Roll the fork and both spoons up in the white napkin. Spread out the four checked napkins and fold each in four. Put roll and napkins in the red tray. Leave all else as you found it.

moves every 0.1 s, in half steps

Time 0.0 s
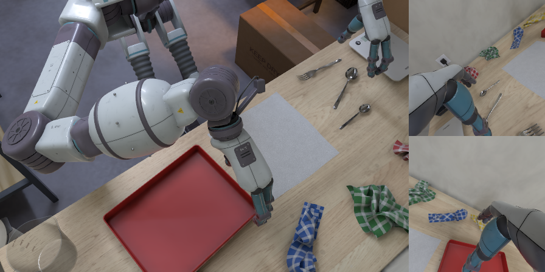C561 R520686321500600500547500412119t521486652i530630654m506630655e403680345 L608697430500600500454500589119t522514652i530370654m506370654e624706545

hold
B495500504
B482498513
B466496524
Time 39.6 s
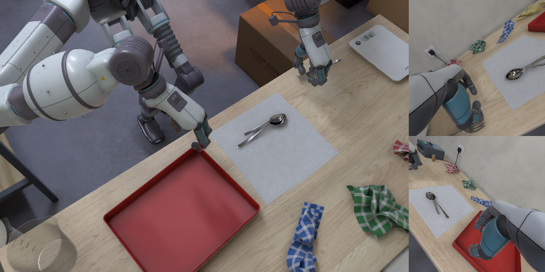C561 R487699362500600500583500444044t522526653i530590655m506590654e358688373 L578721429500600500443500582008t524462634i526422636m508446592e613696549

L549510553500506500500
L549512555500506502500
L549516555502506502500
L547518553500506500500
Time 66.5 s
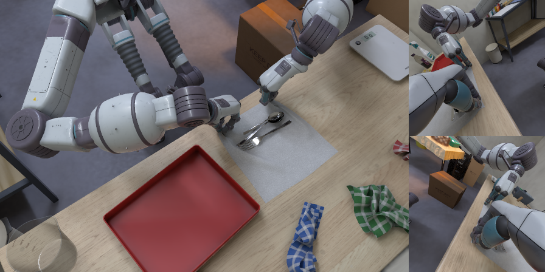C561 R510733389500600500581500558000t521551653i534556653m506560654e384710368 L547733416500600500581500559000t520450654i525437655m509445591e609710529

R502506500t505536484i496481491 Lt505462483i507535482m500500496
Rt505533485i494484492 Lm500500496
Ri496480490 Lm500500496
Lm500500496
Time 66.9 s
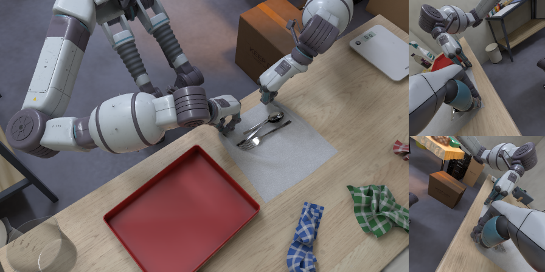C561 R510733389500600500581500558000t519554652i531559654m503560654e384711368 L547733416500600500581500559000t520449654i526437655m509446586e609709529

R502502498 L502504498m500500496
R502496498 L502498498m500500496
R502488498 L504492496m500500496
R502482498 L504484496
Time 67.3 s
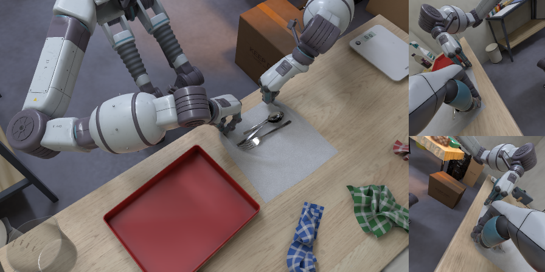C561 R510732389500600500581500558000t518554652i531559654m503560654e384710368 L548732416500600501581500559000t519449654i526437655m509446581e609709529

R502480496 L502480496m500499498
R503482494 L502482496
R505484490504500504500 L505486492504500502500m500499499
R509484487507500507500 L509486487508500505500
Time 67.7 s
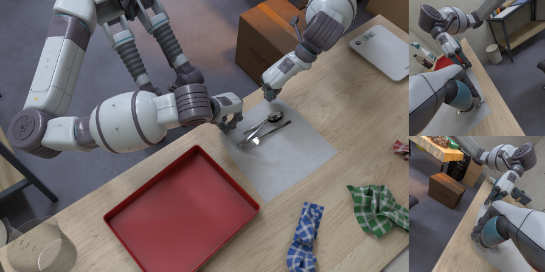C561 R511728387499600502581500558000t518555652i531559654m503560654e386709367 L549728415499600502581500559000t519449654i526437655m509444579e609708527

R514484483513500509500 L514486481511500509500t502499499i499498500
R516486481515500511500 L516486479515500511500m500501505
R516486479517500514500 L514486479517500512500m500501509
R516486479517500514500 L514488481517500512500t504482493i504518493m500500501
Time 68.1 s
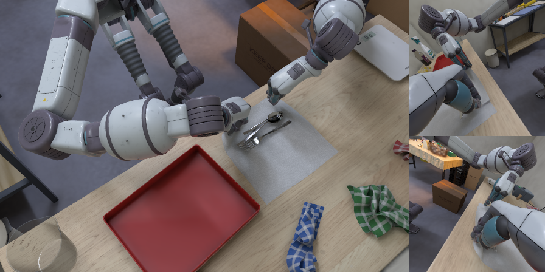C561 R514724384490599513581500559000t518555652i531559654m503560654e394708366 L551725411491599513581500559000t520450653i525434655m509446585e608707520

R514490481515500511500 L514490483515500511500t503485495i503515495m500500496
R511492485513500509500 L511492485513500509500t502494498i500506498m500500496
R507494491507500507500 L507496491509500507500t501498499i498502499m500499497
L502498496m500499500
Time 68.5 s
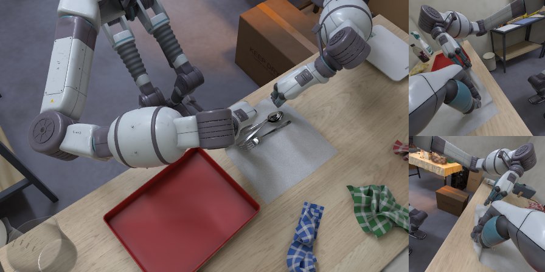C561 R516723381485597521581500559000t518555652i531559654m503560654e400707365 L553723409484597521581500559000t520450653i525435655m509445580e607707514

Lm500500502
R500500502500500500500 Lm500501504
Li501502500
Lt501497499m500500502
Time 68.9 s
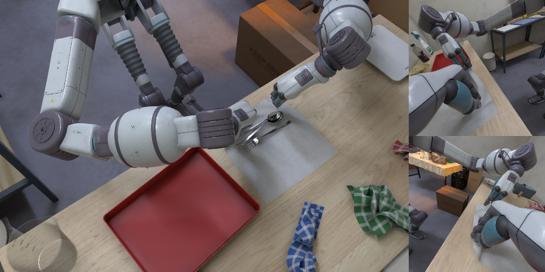C561 R516723382485597521581500559000t518555652i531559654m503560654e401707365 L553723409485597521581500559000t520450653i526434655m509445583e607707514

Lm500500502
hold
Li500502499
hold
hold
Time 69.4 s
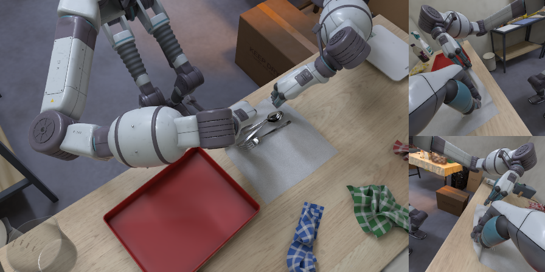C561 R516723382485597521581500559000t518555652i531559654m503560654e401707365 L553723409485597521581500559000t520450653i526435655m509445585e607707514

hold
hold
Lt501504501i500493502m500501505
Lt501521503i500474504m499498528
Lt498542503i502449501m497475555
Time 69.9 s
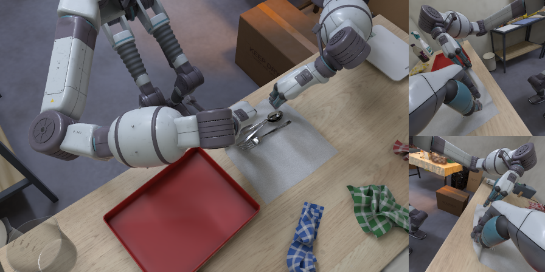C561 R516723382485597521581500559000t518555652i531559654m503560654e401707365 L553723409485597521581500559000t520456654i526424658m509447595e607707514

Lt501548501i504448497m497433560
Lt502539497i504467496m498436538
Lt502524496i503483496m500458511
Lt500514497i501493498m501481500
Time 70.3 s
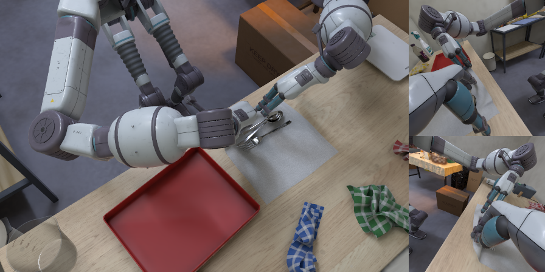C561 R516723382485597521581500559000t518555652i531559654m503560654e401707365 L553723409485597521581500559114t521509653i530372654m506379655e607707514

Lm500489499
hold
hold
L498502502498500498500t501494502i500502501m500502500
